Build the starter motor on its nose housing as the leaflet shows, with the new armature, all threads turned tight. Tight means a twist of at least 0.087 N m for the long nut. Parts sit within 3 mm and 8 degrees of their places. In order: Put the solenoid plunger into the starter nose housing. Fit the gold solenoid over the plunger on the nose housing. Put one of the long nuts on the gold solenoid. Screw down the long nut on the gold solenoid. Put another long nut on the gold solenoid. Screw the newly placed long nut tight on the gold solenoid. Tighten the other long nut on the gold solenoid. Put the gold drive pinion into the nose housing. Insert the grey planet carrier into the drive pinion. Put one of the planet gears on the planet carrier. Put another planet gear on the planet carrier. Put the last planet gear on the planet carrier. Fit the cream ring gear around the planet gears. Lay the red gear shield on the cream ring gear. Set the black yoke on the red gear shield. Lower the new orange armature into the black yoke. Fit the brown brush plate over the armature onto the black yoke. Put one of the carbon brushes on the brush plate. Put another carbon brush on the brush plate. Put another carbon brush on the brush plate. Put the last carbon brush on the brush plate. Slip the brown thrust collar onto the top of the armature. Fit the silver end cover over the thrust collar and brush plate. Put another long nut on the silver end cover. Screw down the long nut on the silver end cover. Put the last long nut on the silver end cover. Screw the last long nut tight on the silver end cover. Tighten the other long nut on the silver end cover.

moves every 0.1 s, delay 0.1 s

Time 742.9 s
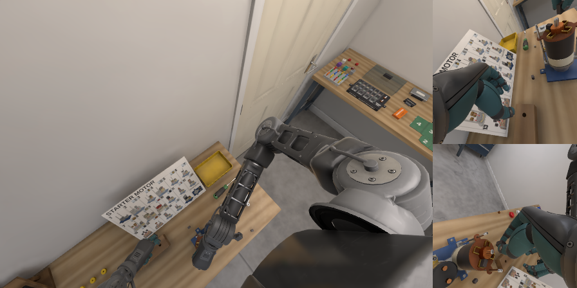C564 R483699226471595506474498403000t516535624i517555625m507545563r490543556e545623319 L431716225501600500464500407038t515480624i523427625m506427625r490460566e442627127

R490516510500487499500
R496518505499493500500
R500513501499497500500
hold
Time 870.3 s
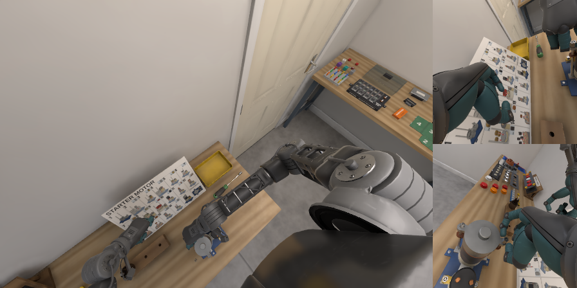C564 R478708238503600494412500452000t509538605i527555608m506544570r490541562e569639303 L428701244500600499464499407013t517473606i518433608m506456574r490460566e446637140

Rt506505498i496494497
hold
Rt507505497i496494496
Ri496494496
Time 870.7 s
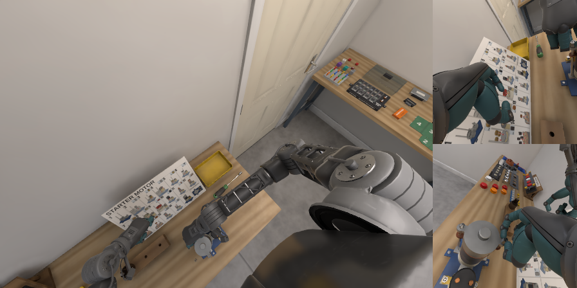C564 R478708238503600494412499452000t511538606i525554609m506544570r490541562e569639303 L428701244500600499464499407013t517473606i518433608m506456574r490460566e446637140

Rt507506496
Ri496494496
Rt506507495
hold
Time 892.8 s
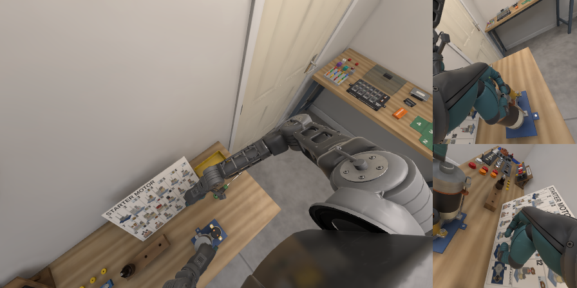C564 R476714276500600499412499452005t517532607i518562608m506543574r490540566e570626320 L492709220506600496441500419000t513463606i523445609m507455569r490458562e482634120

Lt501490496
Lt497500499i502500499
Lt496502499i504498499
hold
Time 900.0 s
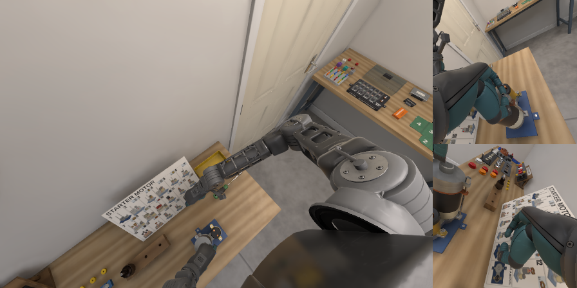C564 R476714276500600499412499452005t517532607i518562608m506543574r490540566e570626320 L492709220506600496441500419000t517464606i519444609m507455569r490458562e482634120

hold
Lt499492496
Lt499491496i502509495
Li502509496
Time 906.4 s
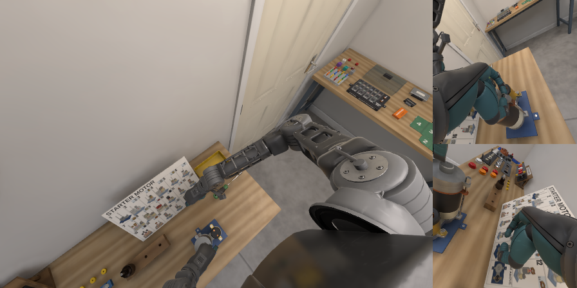C564 R475714276500600499412499452005t517532607i518562608m506543574r490540566e570626320 L492709220506600496441500419000t513463606i523444609m507455569r490458562e482634120

Li498510495
Lt497500500i502501499
Lt495502500i503498499
Lt497502500i502497499
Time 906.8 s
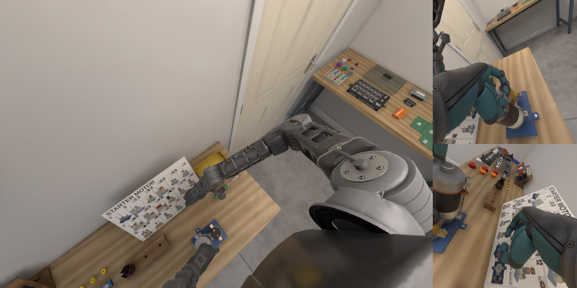C564 R476714276500600499412499452005t517532607i518562608m506543574r490540566e570626320 L492709220506600496441500419000t509463606i526445608m507455569r490458562e482634120

Lt502503500i499496500
Lt507503499i494496500
Lt509503500i491497500
Lt507501500
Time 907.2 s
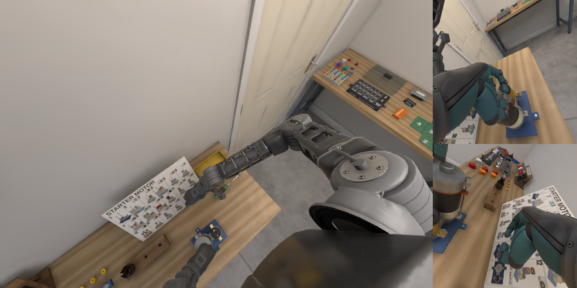C564 R476714276500600499412499452005t517532607i518562608m506543574r490540566e570626320 L492709220506600496441500419004t515466605i521440608m507455569r490458562e482634120

Lt504498499i498503499
Lt502493498i501508498
Lt501491497i502511497
Lt499492498
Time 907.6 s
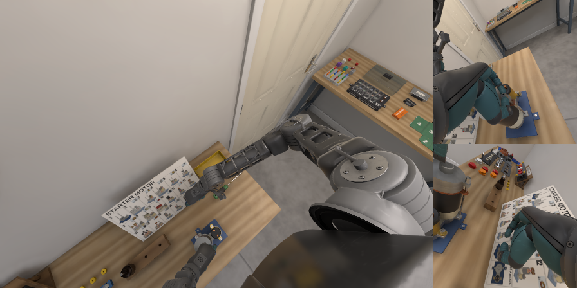C564 R476714276500600499412499452005t517532607i518562608m506543574r490540566e570626320 L492709220506600496441500419001t519465605i519443608m507455569r490458562e482634120

Lt498492497i501509496
hold
Lt499491496
Li502509496
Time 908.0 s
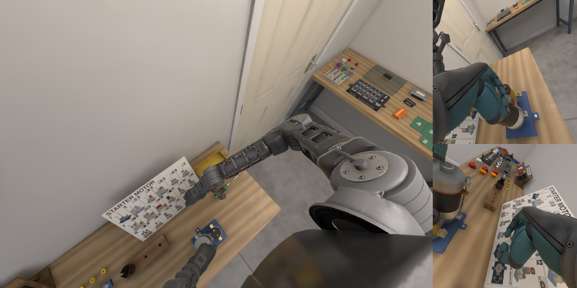C564 R476714276500600499412499452005t517532607i518562608m506543574r490540566e570626320 L493709220506600496441500419000t515464606i519444609m507455569r490458562e482634120

Lt500490496
Lt500490496i502509496
Lt500490496i501509495
Li500510495
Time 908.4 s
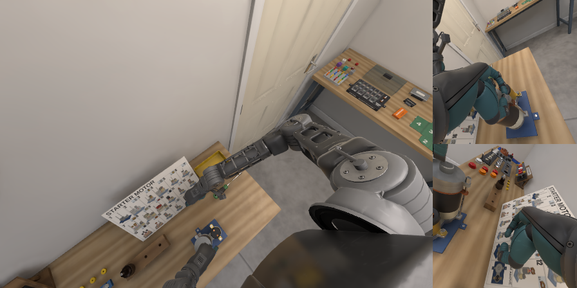C564 R476714276500600499412499452005t517532607i518562608m506543574r490540566e570626320 L492709220506600496441500419000t513463606i524445609m507455569r490458562e482634120

Lt497499500i502502499
Lt496502500i502499499
Li502497500
Lt500503500i500496500
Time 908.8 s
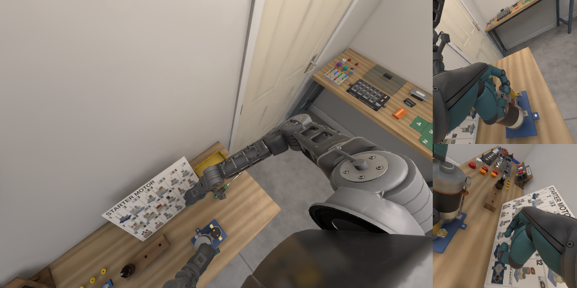C564 R476714276500600499412499452005t517532607i518562608m506543574r490540566e570626320 L492709220506600496441500419000t509464606i527445608m507455569r490458562e482634120

Lt505503500i496495500
Lt508503499i492496499
Lt508502500i492498500
Lt505499499i495502499
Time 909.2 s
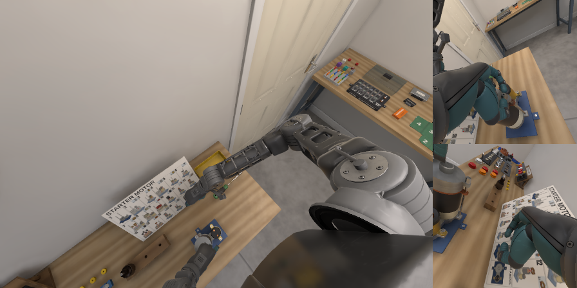C564 R476714276500600499412499452005t517532607i518562608m506543574r490540566e570626320 L492709220506600496441500419004t516467605i520440608m507455569r490458562e482634120

Lt502495499i499507499
Lt501491497i502510497
Lt499491497i502510497
hold
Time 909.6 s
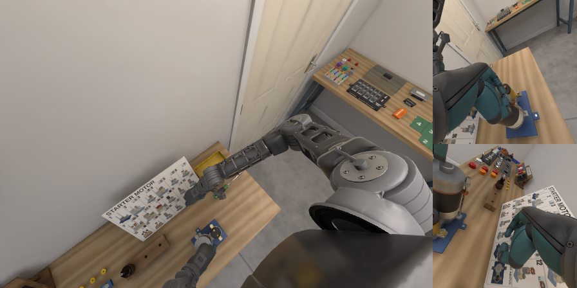C564 R476714276500600499412499452005t517532607i518562608m506543574r490540566e570626320 L492709220506600496441500419000t517464606i519444608m507455569r490458562e482634120

hold
Lt499492496
Lt499491496
Lt499491496i502509495
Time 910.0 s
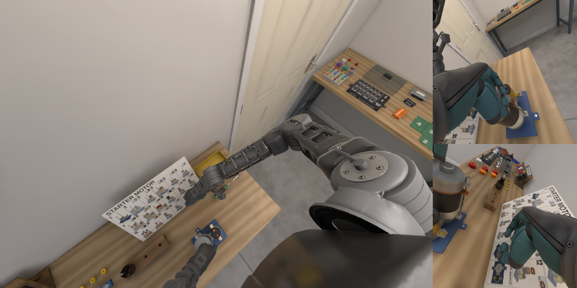C564 R476714276500600499412499452005t517532607i518562608m506543574r490540566e570626320 L492709220506600496441500419000t515464606i519444609m507455569r490458562e482634120

hold
Lt500490496
Li499509495
Lt501492497i498508496
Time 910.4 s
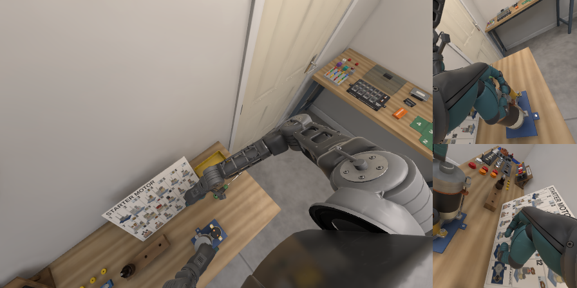C564 R476714276500600499412499452005t517532607i518562608m506543574r490540566e570626320 L492709220506600496441500419000t513463606i524445609m507455569r490458562e482634120

Lt500495498i500505497
Lt496500499i502500498
Lt496502499i504498499
Lt498503500i501497500
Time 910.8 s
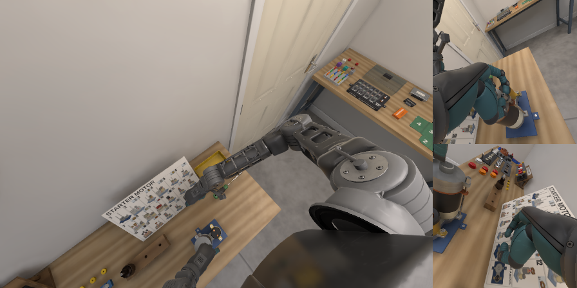C564 R476714276500600499412499452005t517532607i518562608m506543574r490540566e570626320 L492709220506600496441500419000t509463605i527445607m507455569r490458562e482634120

Lt503503500i497496500
Lt507503500i494496500
Lt508502500i493497500
Lt499500500i501500500
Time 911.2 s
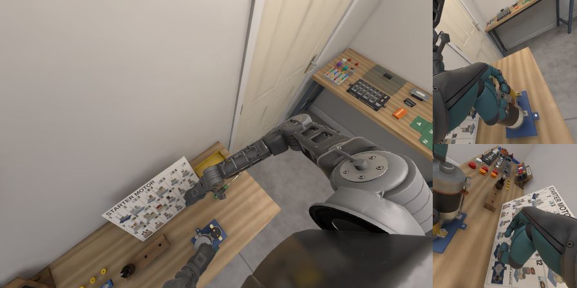C564 R476714276500600499412499452005t517532607i518562608m506543574r490540566e570626320 L492709220506600496441500419004t515466605i521440608m507455569r490458562e482634120

Lt501501501i498499500m500501504r500501502
Lt502502501i497498500r500502504
Lt504499501i496502500m500501504
Lt502496500i499505500
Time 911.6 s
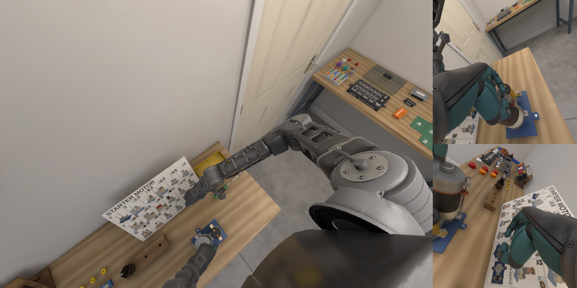C564 R476714276500600499412499452005t517532607i518562608m506543574r490540566e570626320 L492709220506600496441500419005t517467606i519439608m507456574r490460565e482634120

Li500505500
Lt500501500i500505500
Lt500499499i500502499m500500499
Lt501496497i501503497m500500497r500499498
Lt501493496i501505496r500500497
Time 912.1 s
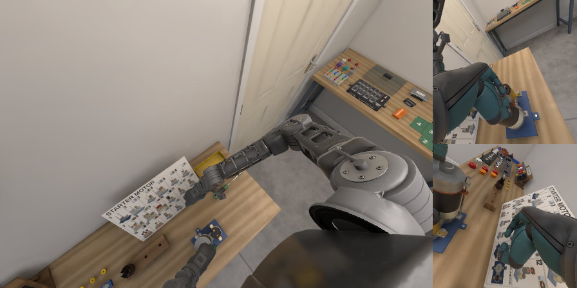C564 R476714276500600499412499452005t517532607i518562608m506543574r490540566e570626320 L492709220506600496441500419001t518466606i519443608m507457573r490460565e482634120

Lt501494497m500500497r500500497
Li501506497m500500497r500500497
Lm500500497r500500497
Lm500500497r500500497
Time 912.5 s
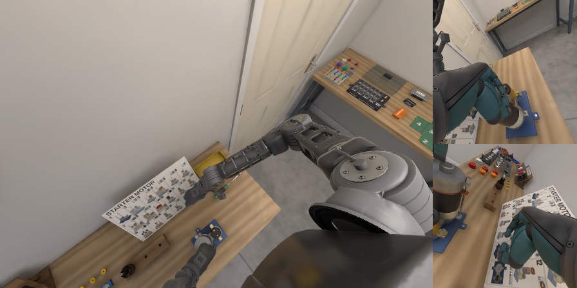C564 R476714276500600499412499452005t517532607i518562608m506543574r490540566e570626320 L492709220506600496441500419000t518465606i518443607m507456569r490459561e482634120

Lm500500497r500499497
hold
Lm500500497r500499498
hold
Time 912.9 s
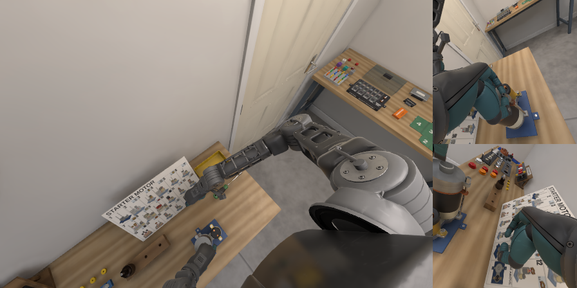C564 R476714276500600499412499452005t517532607i518562608m506543574r490540566e570626320 L492709220506600496441500419000t518465606i518443608m507456566r490458558e482634120

Lm500499498r500499498
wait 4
Li501505498m500500501r500500501
Lt500501499i500497499m500500502r500501502
Lt500503500i500495500m500500503
Lt501502500r500501502
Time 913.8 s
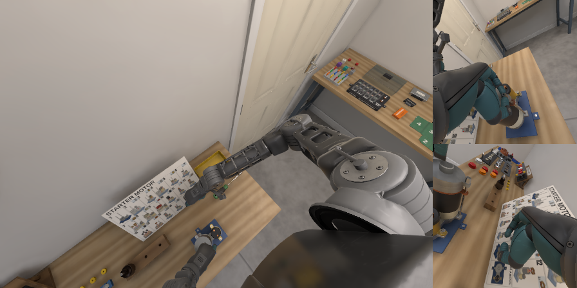C564 R476714276500600499412499452005t517532607i518562608m506543574r490540566e570626320 L492709220506600496441500419003t518466605i519440607m507456566r490458558e482634120

Lm500500502r500500502
Lm500500502r500500502
Lt501500500i499500500r500500502
Lt501498499i500503499m500500502
Lt500495498i501507498
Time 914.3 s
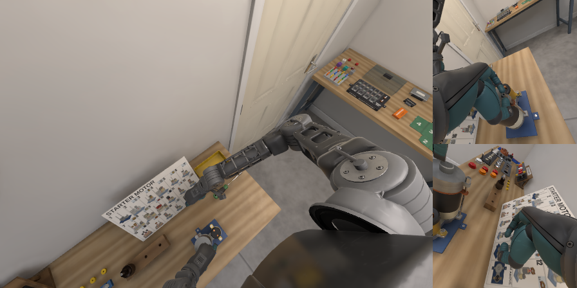C564 R476714276500600499412499452005t517532607i518562608m506543574r490540566e570626320 L492709220506600496441500419004t519467605i518439607m507456569r490459561e482634120

Lt500491497i502510497r500500501
Lt498492498i501509498
Lm500500501
Lt498492497i501508497
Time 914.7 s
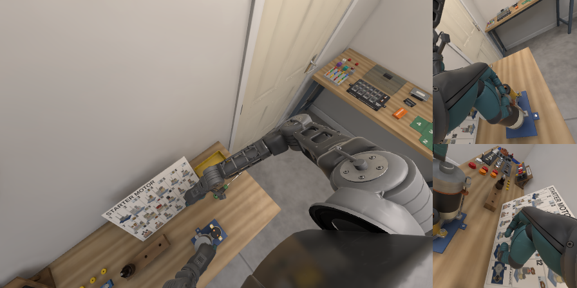C564 R476714276500600499412499452005t517532607i518562608m506543574r490540566e570626320 L492709220506600496441500419000t517464606i519443608m507456570r490459561e482634120

Li502507496
Lt499492496i503508496
Lt499491496
Lt498491496
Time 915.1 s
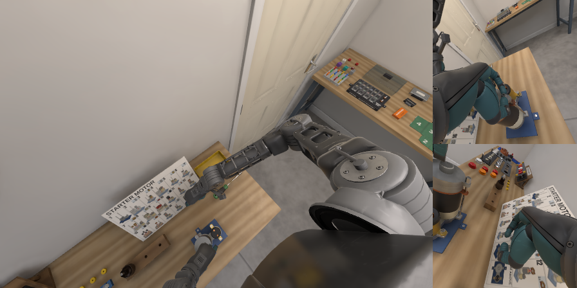C564 R476714276500600499412499452005t517532607i518562608m506543574r490540566e570626320 L492709220506600496441500419000t515464606i522444608m507456570r490459562e482634120

Lt499491497i500508496r500500501
Li499509496
Lt497499500i502502500
Lt496501500i503499500
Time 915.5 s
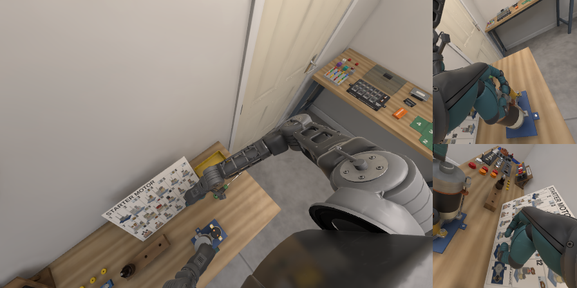C564 R476714276500600499412499452005t517532607i518562608m506543574r490540566e570626320 L492709220506600496441500419000t511463606i525445608m507456570r490459562e482634120

Lt496502499i504497499
Lt498503499i501496499
Lt504503500i497495500
Lt508503500i492496500
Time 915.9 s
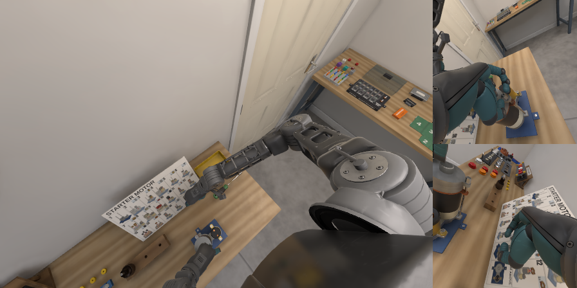C564 R476714276500600499412499452005t517532607i518562608m506543574r490540566e570626320 L492709220506600496441500419002t509465605i527441607m507456570r490459562e482634120

Lt510502500i492497500
Lt507500500i495501500
Lt503497499i498505499
Lt501493498i501509498
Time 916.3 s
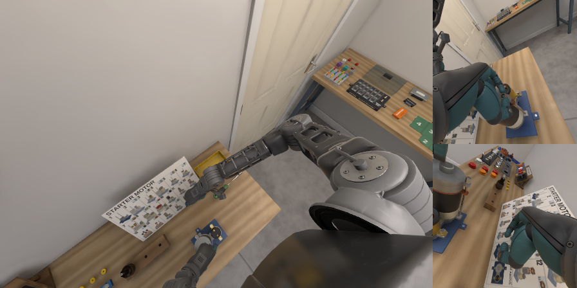C564 R476714276500600499412499452005t517532607i518562608m506543574r490540566e570626320 L492709220506600496441500419003t519466605i519440607m507456570r490459562e482634120

Lt500491497i501510497
Lt498492497
hold
Li502508496
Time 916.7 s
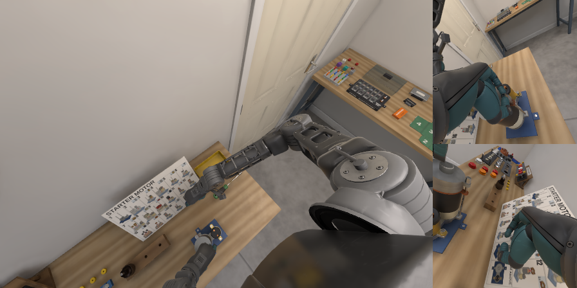C564 R476714276500600499412499452005t517532607i518562608m506543574r490540566e570626320 L492709220506600496441500419000t517465606i518443608m507456570r490459562e482634120

Lt498492496
Lt499491497i503508496
Lt499491497i502508496
Lt499491497
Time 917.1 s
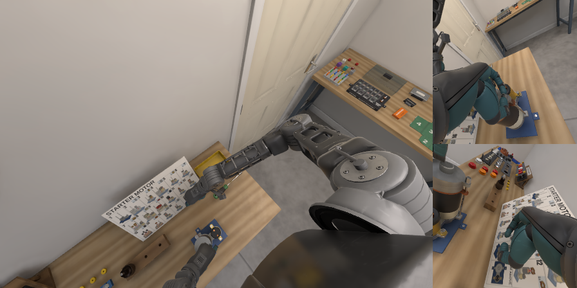C564 R475714276500600499412499452005t517532607i518562608m506543574r490540566e570626320 L492709220506600496441500419000t514463606i522444608m507456570r490459562e482634120

Li500509496
Lt500491497
Lt497500500i503500500
Lt495502500i503497500
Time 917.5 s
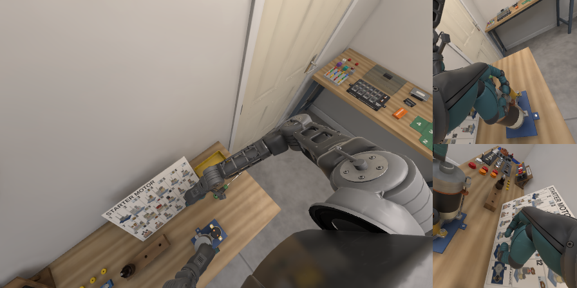C564 R476714276500600499412499452005t517532607i518562608m506543574r490540566e570626320 L492709220506600496441500419000t511462606i526446608m507456570r490459562e482634120

Lt497503500i502496500
Lt502503500i499496500
Lt507503499i494496499
Lt509503499i491496499
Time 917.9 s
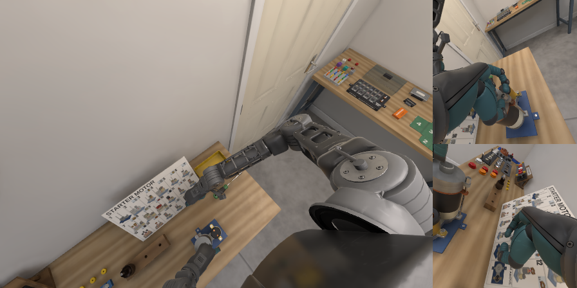C564 R476714276500600499412499452005t517532607i518562608m506543574r490540566e570626320 L492709220506600496441500419002t512465606i525440608m507456570r490459562e482634120

Lt508502500i493499500
Lt504498500i497503500
Lt501494498i500508498
Lt500491497i501510497
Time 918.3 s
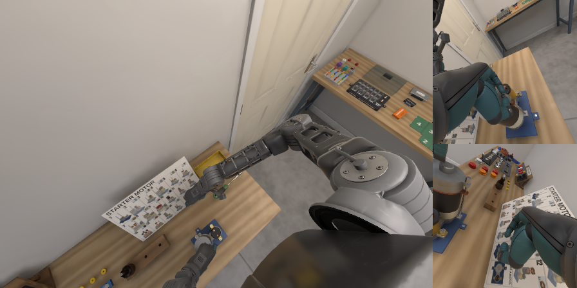C564 R475714276500600499412499452005t517532607i518562608m506543574r490540566e570626320 L492709220506600496441500419001t519465605i518442607m507456570r490459562e482634120

Lt499492497i502509497
hold
Lt499492497
Lt499492497
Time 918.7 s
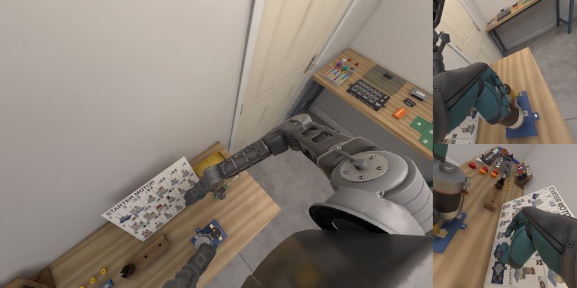C564 R476714276500600499412499452005t517532607i518562608m506543574r490540566e570626320 L492709220506600496441500419000t517464606i520443608m507456570r490459562e482634120

Li502508496
Lt499491496
Lt499491496
Li499508496
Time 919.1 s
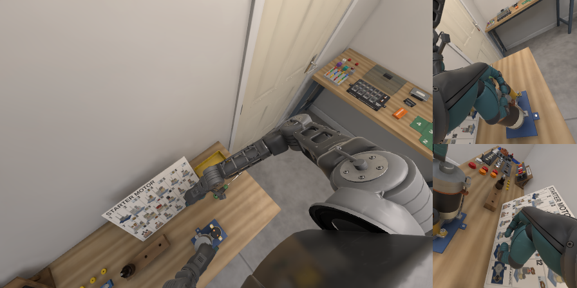C564 R476714276500600499412499452005t517532607i518562608m506543574r490540566e570626320 L492709220506600496441500419000t514463606i523444608m507456570r490459562e482634120

Lt500491497
Lt496499500i502501500
Lt495501500i504499500
Lt496502499i505498499
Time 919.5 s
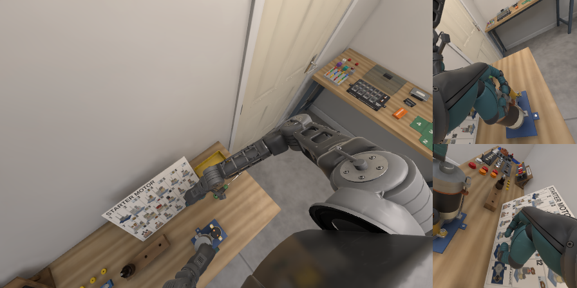C564 R476714276500600499412499452005t517532607i518562608m506543574r490540566e570626320 L492709220506600496441500419000t510463606i526444608m507456570r490459562e482634120

Lt500503499i501496499
Lt505503500i496495500
Lt509503500i492496500
Lt509502500i492498500
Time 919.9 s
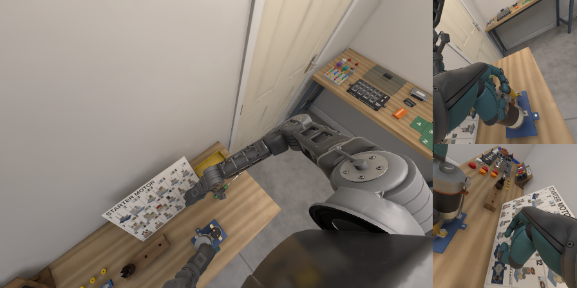C564 R476714276500600499412499452005t517532607i518562608m506543574r490540566e570626320 L492709220506600496441500419004t514466605i523439608m507456570r490459562e482634120

Lt506500500i495501500
Lt502496499i498506499
Lt501492498i501510498
Lt499491497i502510496
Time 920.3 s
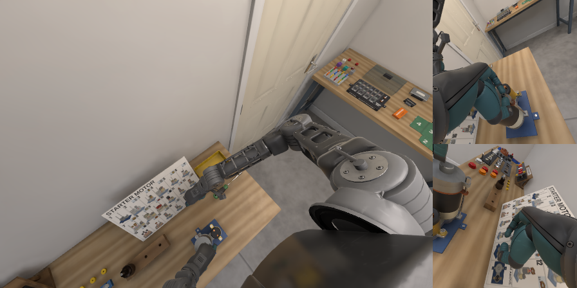C564 R475714276500600499412499452005t517532607i518562608m506543574r490540566e570626320 L492709220506600496441500419001t519465605i518442607m507456570r490459562e482634120

hold
Lt498492497
hold
Lt498492496i502508496
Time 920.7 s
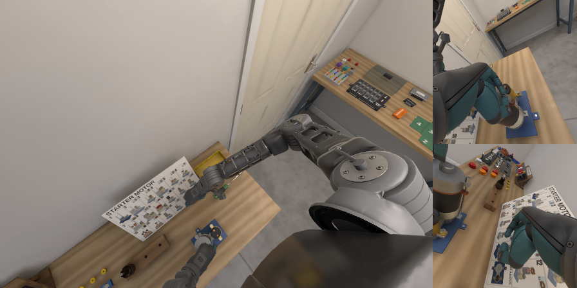C564 R476714276500600499412499452005t517532607i518562608m506543574r490540566e570626320 L492709220506600496441500419000t517464606i519443608m507456570r490459562e482634120

Lt498491496
Li502509496
Lt500491497
Lt500491497
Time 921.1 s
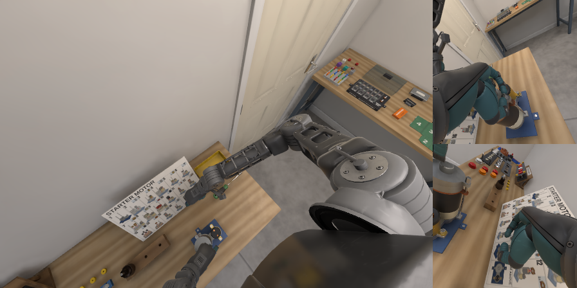C564 R476714276500600499412499452005t517532607i518562608m506543574r490540566e570626320 L492709220506600496441500419000t513463606i523444608m507456570r490459562e482634120

Lt497499500i502502499
Lt496501500i503500500
Lt496502500i505498500
Lt498502500i502497500
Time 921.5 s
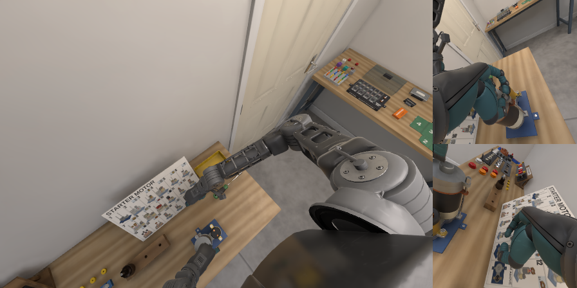C564 R476714276500600499412499452005t517532607i518562608m506543574r490540566e570626320 L492709220506600496441500419000t509463606i527444608m507456570r490459562e482634120

Lt503503499i498496499
Lt507503499i493496499
Lt509503500i491497500
Lt507501500i494499500
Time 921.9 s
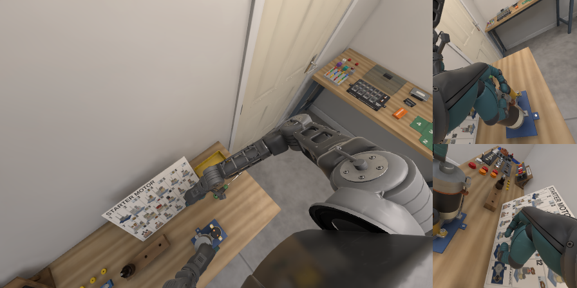C564 R476714276500600499412499452005t517532607i518562608m506543574r490540566e570626320 L492709220506600496441500419004t515467605i521439607m507456570r490459562e482634120

Lt504497499i498504499
Lt502493498i501508498
Lt501491497i502510497
Lt499492498i501508497
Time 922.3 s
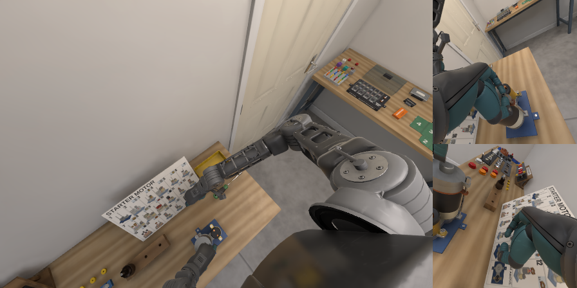C564 R475714276500600499412499452005t517532607i518562608m506543574r490540566e570626320 L492709220506600496441500419001t518465606i519443608m507456570r490459562e482634120

hold
Lt498492497i501508496
Li502508496
Lt499491496i503508496
Lt499491496
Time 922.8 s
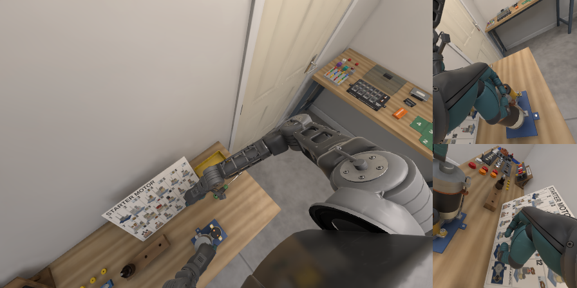C564 R475714276500600499412499452005t517532607i518562608m506543574r490540566e570626320 L492709220506600496441500419000t515464606i521443608m507456570r490459562e482634120

Lt499491496i501509496
Lt500491496i500509496
Lt501491497i499509496
Lt498500500i502500500
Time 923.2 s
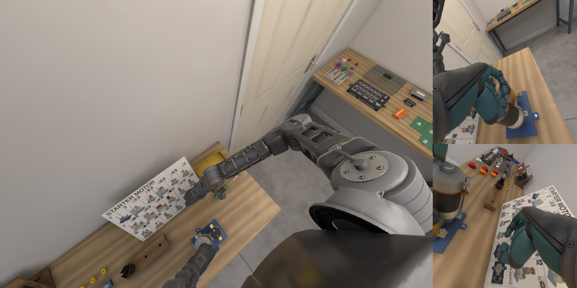C564 R475714276500600499412499452005t517532607i518562608m506543574r490540566e570626320 L492709220506600496441500419000t511462606i525445608m507456570r490459562e482634120

Lt496503500i503498500
Lt497503500i503497500
Lt501503500i500496500
Lt506503500i495495500
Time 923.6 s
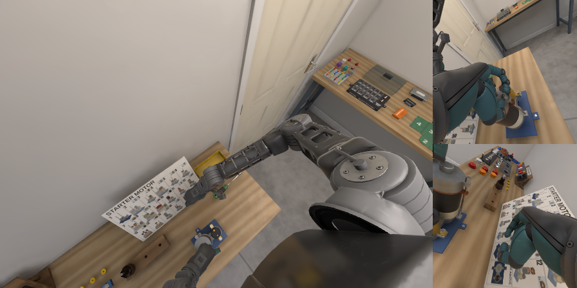C564 R476714276500600499412499452005t517532607i518562608m506543574r490540566e570626320 L492709220506600496441500419001t508465606i527442608m507456570r490459562e482634120

Lt510503500i492496500
Lt509502500i493498500
Lt505499499i496502499
Lt501495498i499507498
